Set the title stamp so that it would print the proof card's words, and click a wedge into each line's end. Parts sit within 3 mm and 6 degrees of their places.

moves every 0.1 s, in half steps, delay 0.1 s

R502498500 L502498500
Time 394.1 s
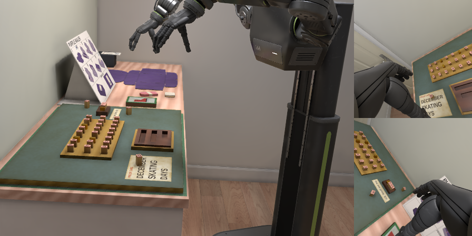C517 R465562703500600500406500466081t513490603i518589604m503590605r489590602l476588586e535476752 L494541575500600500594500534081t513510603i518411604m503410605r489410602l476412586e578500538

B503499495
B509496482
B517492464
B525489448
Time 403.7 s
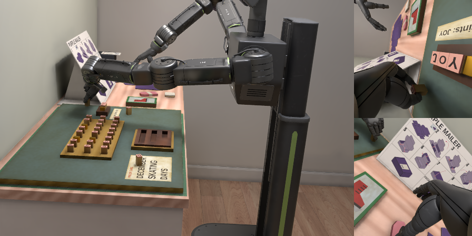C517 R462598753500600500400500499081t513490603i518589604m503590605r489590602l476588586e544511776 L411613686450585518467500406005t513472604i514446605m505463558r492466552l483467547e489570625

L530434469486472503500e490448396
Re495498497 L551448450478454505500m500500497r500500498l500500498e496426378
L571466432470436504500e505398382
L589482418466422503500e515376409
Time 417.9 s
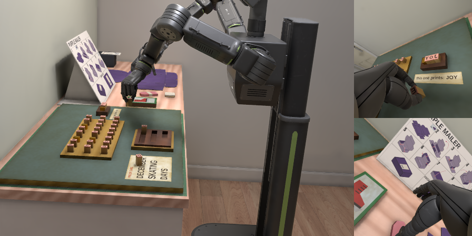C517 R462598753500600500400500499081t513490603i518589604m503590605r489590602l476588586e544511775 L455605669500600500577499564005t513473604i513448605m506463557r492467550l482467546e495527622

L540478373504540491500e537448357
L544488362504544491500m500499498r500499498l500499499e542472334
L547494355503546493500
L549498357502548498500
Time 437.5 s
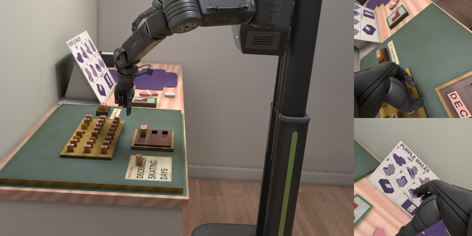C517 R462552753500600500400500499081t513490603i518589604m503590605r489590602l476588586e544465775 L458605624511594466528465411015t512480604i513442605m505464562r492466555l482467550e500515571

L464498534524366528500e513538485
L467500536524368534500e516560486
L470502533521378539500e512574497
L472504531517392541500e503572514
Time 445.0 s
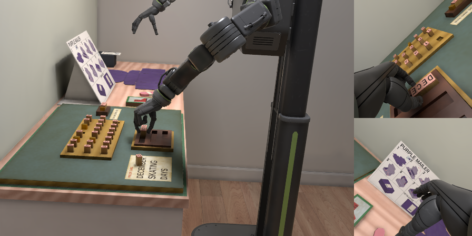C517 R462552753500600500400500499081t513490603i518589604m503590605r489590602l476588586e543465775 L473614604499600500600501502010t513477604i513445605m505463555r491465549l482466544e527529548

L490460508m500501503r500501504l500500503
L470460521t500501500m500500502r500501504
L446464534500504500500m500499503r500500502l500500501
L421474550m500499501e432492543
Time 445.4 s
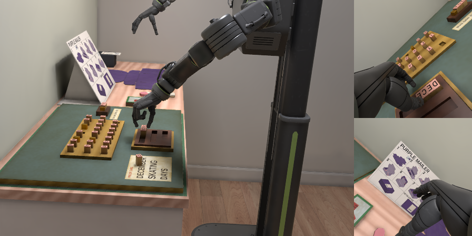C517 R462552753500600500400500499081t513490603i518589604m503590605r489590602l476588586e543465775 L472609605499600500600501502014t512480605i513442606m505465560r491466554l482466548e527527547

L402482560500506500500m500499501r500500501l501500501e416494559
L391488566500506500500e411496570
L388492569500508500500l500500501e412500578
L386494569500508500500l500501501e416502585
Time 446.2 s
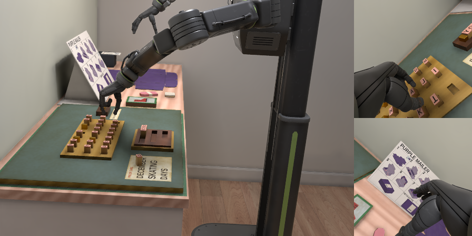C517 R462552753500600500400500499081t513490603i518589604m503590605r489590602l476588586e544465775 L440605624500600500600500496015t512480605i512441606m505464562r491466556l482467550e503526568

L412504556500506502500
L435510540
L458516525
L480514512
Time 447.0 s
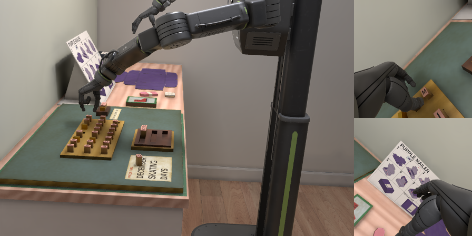C517 R462552753500600500400500499081t513490603i518589604m503590605r489590602l476588586e544465775 L422608635500600500600500492015t512480605i512441606m505463562r491466556l482467550e494529586

L501512506
L501524512
L501534514
L502536510t500496500i500504500
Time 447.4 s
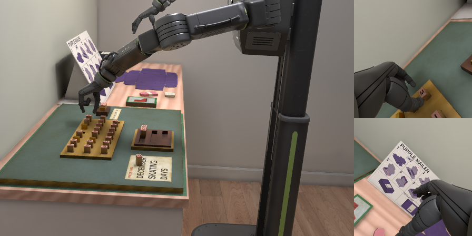C517 R462552753500600500400500499081t513490603i518589604m503590605r489590602l476588586e544465775 L422610636500600500600500492015t512480605i512441606m505463562r491466556l482467550e494531587

L503530505t500494500i500506500
L502520502i500506500
Lt500495500i501506500
L502504498t500498500i500502500
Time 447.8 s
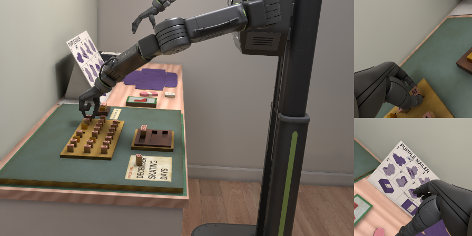C517 R462552753500600500400500499081t513490603i518589604m503590605r489590602l476588586e544465775 L422615637500600500600500492007t512475605i513446606m505463562r491466556l482467550e494534590

Lt501495498i501506498r500500499l500500499
Lt501490497i502510497m500500498r500500498l501500498
L502498500t501487496i502513496m500500497r500500497
L504492499l501500498
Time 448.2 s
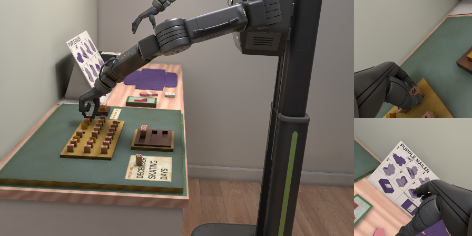C517 R462552753500600500400500499081t513490603i518589604m503590605r489590602l476588586e544465775 L422615637500600500600500492006t513474605i513448606m505463561r492466554l482467549e494535590

L504480499t501487496m500500497r500500498l501500498e496482499
L503464497i502512496r500500498
L507446494m500500497r500500498l500500498
L516434488
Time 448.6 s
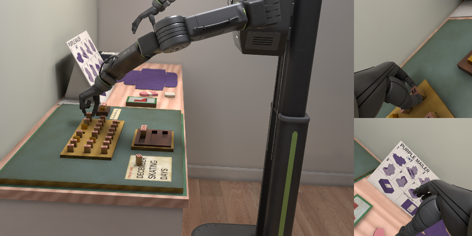C517 R462552753500600500400500499081t513490603i518589604m503590605r489590602l476588586e544465775 L422612637500600500600500492005t513474604i513448606m505463558r492467552l483467547e494533589

L535438474500498500500m500500497r500500498l500500498
L558450457
L585468437500496498500m500500498r500500498l500499498
L602480423e554476398
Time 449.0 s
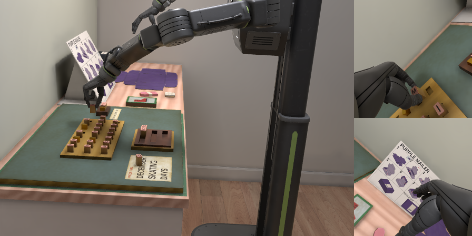C517 R462552753500600500400500499081t513490603i518589604m503590605r489590602l476588586e544465775 L428603633500600500600500493005t513474604i513448606m506463555r492467550l482467545e496527582

L615490414500496498500e566482396
L620496413502496500500m500499499r500499499l500499499e578486395
L620498413502494500500e583490402
L620498413
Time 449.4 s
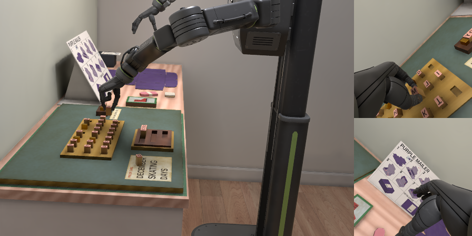C517 R462552753500600500400500499081t513490603i518589604m503590605r489590602l476588586e544465775 L444601620499600500600501495006t513474604i513448606m506463553r492466548l482466543e505524565

L622500412500494498500
L620500413r500499499
L611502419500496498500
L598506430500496498500
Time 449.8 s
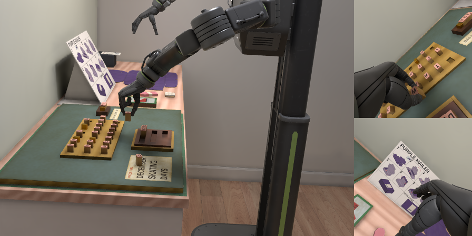C517 R462552753500600500400500499081t513490603i518589604m503590605r489590602l476588586e544465775 L462601607499600500600501498006t513474604i513448606m506462553r492465547l482465543e520523551

L571512450
L546518468t502487496r499499500
L525530482
L512538491e495512505
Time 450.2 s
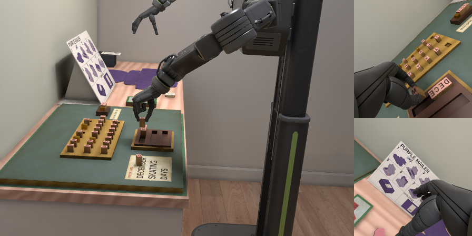C517 R463552753500600500400500499081t513490603i518589604m503590605r489590602l476588586e543465775 L473603599500600500600500499006t513474604i513448606m506462553r491465547l482465543e533523544

L505540497e487510507
L504534499
hold
hold
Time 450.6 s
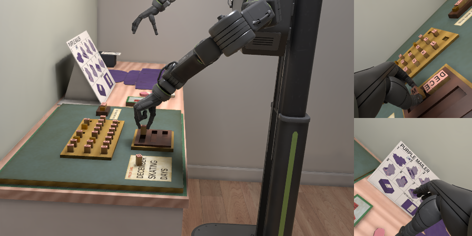C517 R462552753500600500400500499081t513490603i518589604m503590605r489590602l476588586e543465775 L474609598500600500600500500006t513474604i513448606m506462553r491464547l482465543e532524544

hold
hold
L502500500
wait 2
L501502504
L499506506
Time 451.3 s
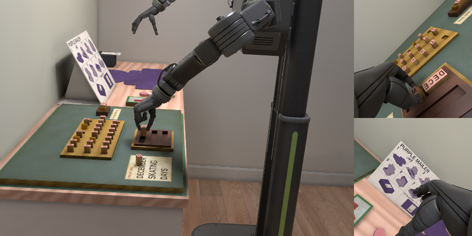C517 R462552753500600500400500499081t513490603i518589604m503590605r489590602l476588586e543465775 L474610598500600500600500500006t513474604i513448606m506462553r491464547l482465543e532525544

L498508509
L495510507
L497512505
L500514502500500502500
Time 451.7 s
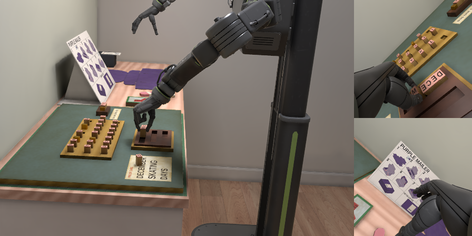C517 R462552753500600500400500499081t513490603i518589604m503590605r489590602l476588586e543465775 L473611599500600500600500500006t513474604i513448606m506462553r491464547l482465543e530526545

L503514503
L505514503
L503510503500500502500
hold
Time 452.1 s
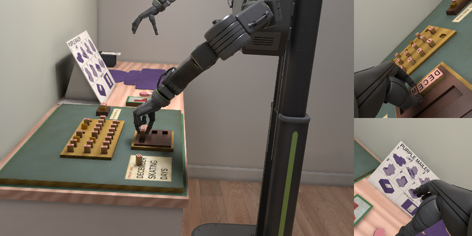C517 R462552753500600500400500499081t513490603i518589604m503590605r489590602l476588586e543465775 L473614600500600500600500500006t513474604i513448606m506462553r491464547l482465543e530527546

L502502502
hold
hold
Lt501489497i501511496
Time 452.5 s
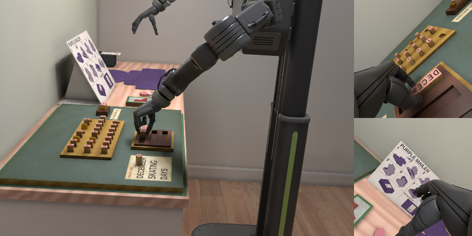C517 R462552753500600500400500499081t513490603i518589604m503590605r489590602l476588586e543465775 L473614600499600500600501500006t513474604i513448606m506462553r491464547l482465543e529528546

L500502502t501495499i501505499
Lt500501500i501500500
L502502502i500499500
Lt500502500i500498500
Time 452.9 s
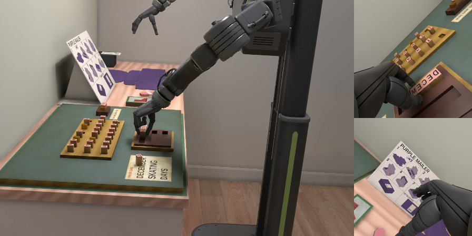C517 R462552753500600500400500499081t513490603i518589604m503590605r489590602l476588586e543465775 L473614600499600500600501500008t513475605i513447606m506462553r491464547l482465543e529528546

Lt500502500i499498500
L502496500t500502500i500497500
L502494500m500500502r500500501l500500501
L502486500m500501505l500501503
L502476500500502500500t500501500i500499500m500502506r500502505l501502503
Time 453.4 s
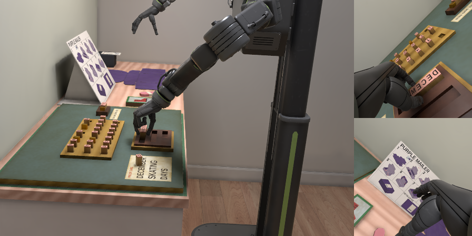C517 R462552753500600500400500499081t513490603i518589604m503590605r489590602l476588586e543465775 L473614600499600500600501500012t513477605i513444606m506462553r491464548l482465543e529528546

L501466496500504498500t500503500i500498500m500501506r500501503l501501504
L501458485499510494500m500501503
L499460459497526486500m500500502r500500502l500500503
L498466433497544476500m500500502l500501502
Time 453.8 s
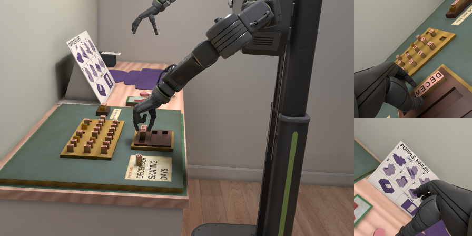C517 R462552753500600500400500499081t513490603i518589604m503590605r489590602l476588586e543465775 L473610600500600500600500498014t513480605i513442606m506464560r491466551l482467547e531525545

L499476408494562471500l500500501
L495482393494574471500r500500502l500500501
L493486383496582480500e530472487
L492490379498584490500e532496489
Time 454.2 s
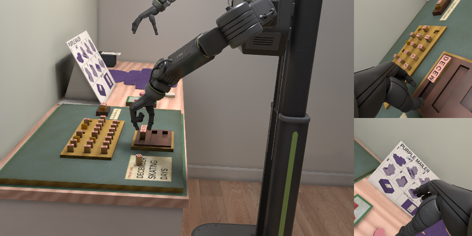C517 R462552753500600500400500499081t513490603i518589604m503590605r489590602l476588586e543465775 L474606587514599494594485471015t513480605i513441606m506464562r491466553l482467549e536518541

L496492378504586501500r500500501e539518490
L502494377510586510500e531524491
L503498379517584515500
L502502387525578519500
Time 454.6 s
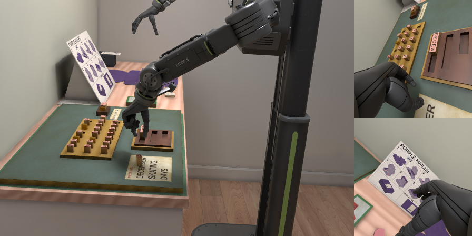C517 R462552753500600500400500499081t513490603i518589604m503590605r489590602l476588586e543465775 L473605568514598488572481433015t513480605i513441606m506464562r491466555l482467550e542518540

L498506406527566519500
L498514435522548516500
L498516462515530511500
L500512482
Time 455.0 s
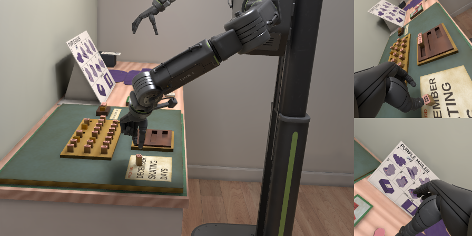C517 R462552753500600500400500499081t513490603i518589604m503590605r489590602l476588586e543465775 L472607552503600497544496410015t513480605i513441606m506464562r491466555l482467550e540522541

hold
hold
hold
hold
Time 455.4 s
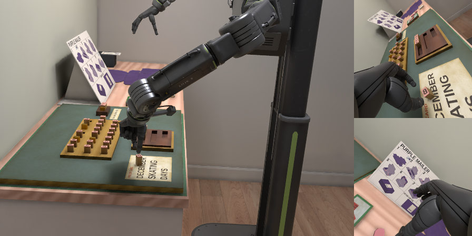C517 R462552753500600500400500499081t513490603i518589604m503590605r489590602l476588586e543465775 L472608550500600500538500407015t513480605i513441606m506464562r491466555l482467550e538525542

hold
hold
L503498503
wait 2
L500498502
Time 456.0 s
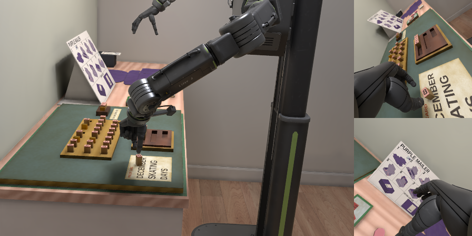C517 R462552753500600500400500499081t513490603i518589604m503590605r489590602l476588586e543465775 L472608550500600500538500407015t513480605i513441606m506464562r491466555l482467550e538524542

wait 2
L502498502
hold
L507504503
L511516504
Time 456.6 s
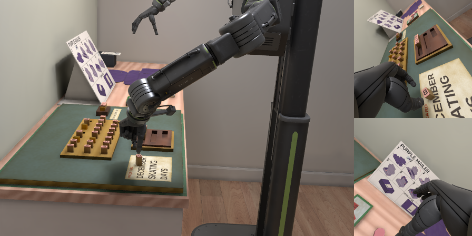C517 R462552753500600500400500499081t513490603i518589604m503590605r489590602l476588586e543465775 L472608550500600500538500407015t513480605i513441606m506464562r491466555l482467550e538524542

L516528507
L516536507
L511534506t500494500i500507500
L507526503
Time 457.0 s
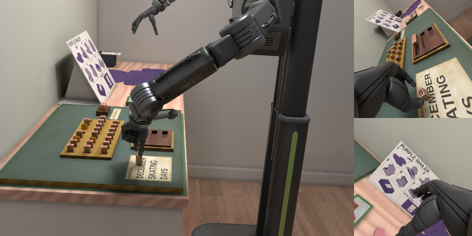C517 R462552753500600500400500499081t513490603i518589604m503590605r489590602l476588586e543465775 L474612551501600500538500407015t513480605i513441606m506464562r491466555l482467550e538526542

L504516501i500507500
L502508502t500495500i501507500
Lt500497499i500505498
Lt500492498i501509497m500499498r500500499l501500499
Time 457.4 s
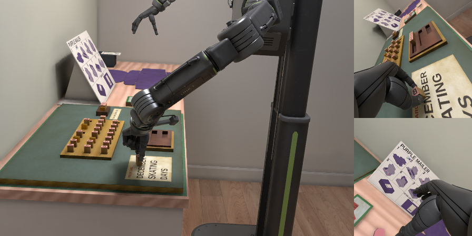C517 R462552753500600500400500499081t513490603i518589604m503590605r489590602l476588586e543465775 L474615551500600500538500407007t513476605i513448607m506464562r491466555l482467550e538527542

Lt501488496i502513495m500500497r500500498l501500498
L502496500t501487496
L502486500t501487496i502513496m500500497r500500498l501500498
L502472500r500500498l501500498
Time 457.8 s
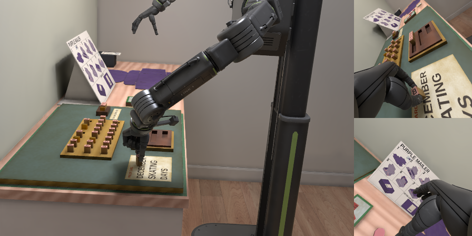C517 R462552753500600500400500499081t513490603i518589604m503590605r489590602l476588586e543465775 L474616551500600500538500407006t513475604i513449606m506464560r491466553l482467548e538528542

L503456503498498500500m500500497r500500498
L503438512496494499500
L502434528491480496500m500500497r500500498l500500498
L500442559481458488500
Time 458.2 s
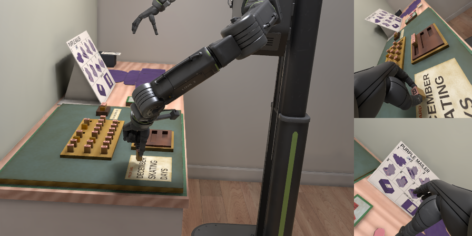C517 R462552753500600500400500499081t513490603i518589604m503590605r489590602l476588586e543465775 L474610551501600499538499408006t512474604i513449606m506464557r492466551l483467546e540525541

L498458586476436485500
L495470610476420483500m500499498r500499498l500499499
L493480622483410487500e492482500
L494486626493404495500
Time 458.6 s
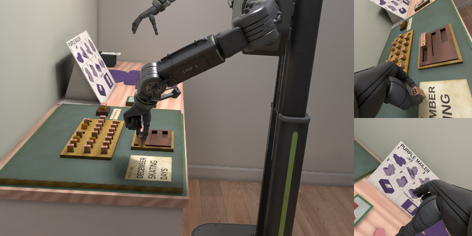C517 R462552753500600500400500499081t513490603i518589604m503590605r489590602l476588586e543465775 L475603561510599489561485422006t512474604i513449606m506463554r492466549l482467544e546519539

L497492628502400508500
L500496625506402519500r500499499l500499499e481522508
L501498618509406531500e478538511
L499502598509422535500
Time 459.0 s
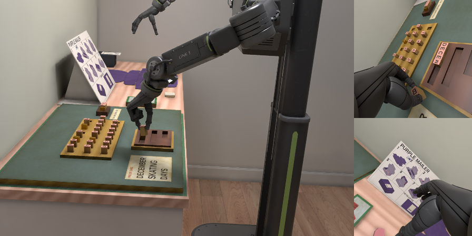C517 R462552753500600500400500499081t513490603i518589604m503590605r489590602l476588586e543465775 L475602581516598492591482462006t512474604i513449606m506462553r492465548l482466544e543519539

L497506572509442531500
L497516546507464523500
L499530523
L500538510
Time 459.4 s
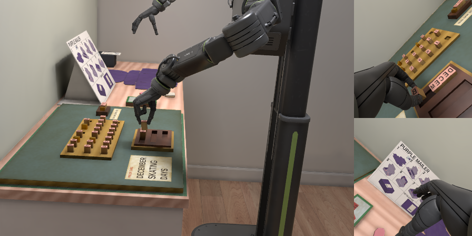C517 R462552753500600500400500499081t513490603i518589604m503590605r489590602l476588586e543465775 L474603594503600499600497496006t512474604i513449606m506462553r492464548l482465543e540525541

L500538502
L502528500
hold
hold
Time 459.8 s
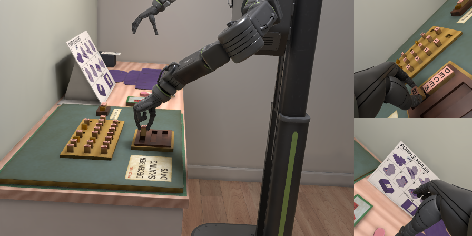C517 R462552753500600500400500499081t513490603i518589604m503590605r489590602l476588586e543465775 L474609595500600500600500500006t512474604i513449606m506462553r492464548l482465543e538528542

hold
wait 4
L502500498
hold
hold
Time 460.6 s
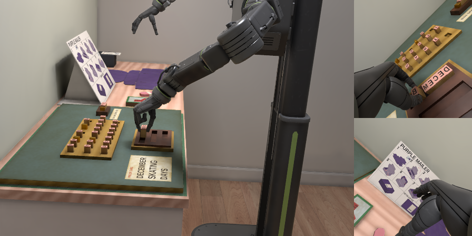C517 R462552753500600500400500499081t513490603i518589604m503590605r489590602l476588586e543465775 L474610595500600500600500500006t512474604i513449606m506462553r492464548l482465543e538528543

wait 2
L500500502500498500500
L499502504502496500500
L497506505
L495510505502496500500
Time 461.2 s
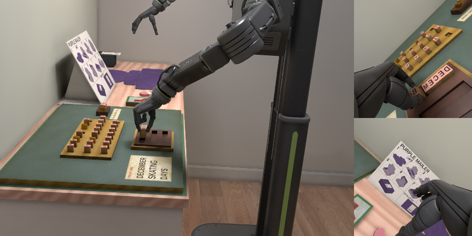C517 R462552753500600500400500499081t513490603i518589604m503590605r489590602l476588586e543465775 L474610595500600500600500500006t512474604i513449606m506462553r492464548l482465543e538529543

L497512505
L499514504500498502500
L503514503
L503514503500500502500
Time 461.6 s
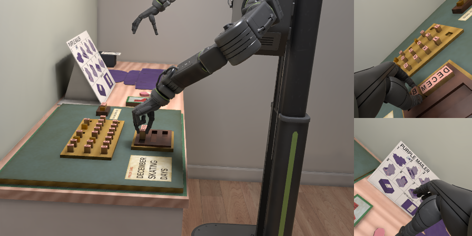C517 R462552753500600500400500499081t513490603i518589604m503590605r489590602l476588586e543465775 L473612596501600501600499502006t512474604i513449606m506462553r492464548l482465543e536530544

L503512503
hold
hold
hold
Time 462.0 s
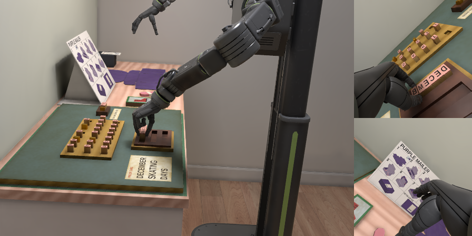C517 R462552753500600500400500499081t513490603i518589604m503590605r489590602l476588586e543465775 L473614596500600501600500502006t512475604i513449606m506462553r492464548l482465543e536531544

L502500502t502490497i502511496
L503502503t501496499i501504499
Lt500501500i500499500
Li500499500
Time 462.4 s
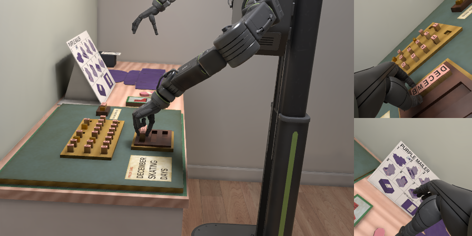C517 R462552753500600500400500499081t513490603i518589604m503590605r489590602l476588586e543465775 L473614597500600501600500502007t513475604i513449606m506462553r492464548l482465543e536531544

Lt500502500i500498500
L502498500t500502500i500498500
Lt500503500i499497500
L502494500t500502500i499496500m500500502r500500501l500500501
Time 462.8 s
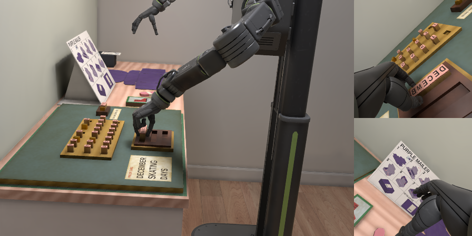C517 R462552753500600500400500499081t513490603i518589604m503590605r489590602l476588586e543465775 L473614597500600501600500502010t512477604i513446606m506462553r492464548l482465543e535531544

L502486500t500499500m500501504r500501504l500501503
L502476500t500499500i500498499m500501503r500501503
L496464501t500502500i500498499m499501505r500502503l501501504
L487458499t500502500r500502503
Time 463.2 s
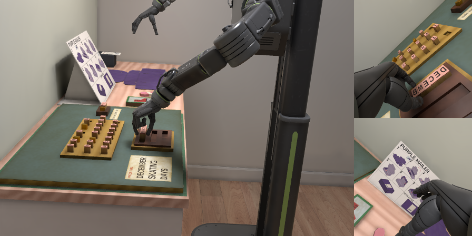C517 R462552753500600500400500499081t513490603i518589604m503590605r489590602l476588586e543465775 L473613597500600502600500502012t512478605i512443606m506463556r492465551l482466546e536531544

L462460496m500500504l500501503e484480501
L435466493m500500502r500500502l500501502
L404474492m500500502
L383482490498500500500
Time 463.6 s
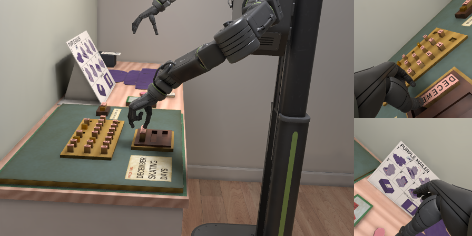C517 R463552753500600500400500499081t513490603i518589604m503590605r489590602l476588586e543465775 L469607596500600502600500502015t512480604i512441605m505464561r492467554l482467549e535528544

L369488489r500499501
L365494488m500499501e417500551
L363496489
L363496489498502500500r500500501
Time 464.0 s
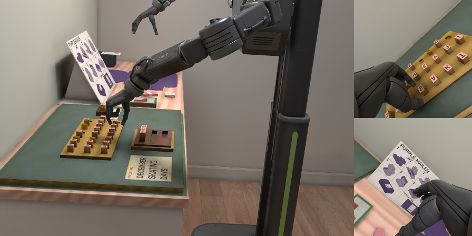C517 R462552753500600500400500499081t513490603i518589604m503590605r489590602l476588586e543465775 L450605595500600501600500502015t512480604i512441605m505464562r492466555l482468550e524528549

L375498490
L390502491
L419510495
L448516495
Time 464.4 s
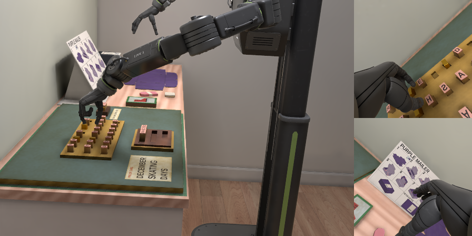C517 R462552753500600500400500499081t513490603i518589604m503590605r489590602l476588586e544465775 L429605593501600500600499501015t512480604i512441605m505463562r492466556l482468550e512529559

L475514497
hold
hold
hold
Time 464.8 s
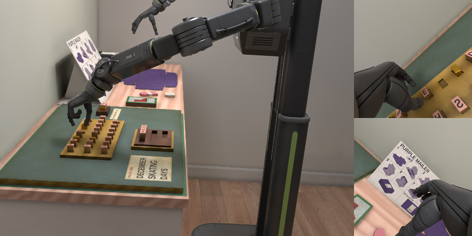C517 R462552753500600500400500499081t513490603i518589604m503590605r489590602l476588586e544465775 L423607593501600500600499501015t512480604i512441605m505463562r492466556l482468550e508530564

hold
L501512506
L501526512500498500500
L499536515
L501538514t500497500i500502500
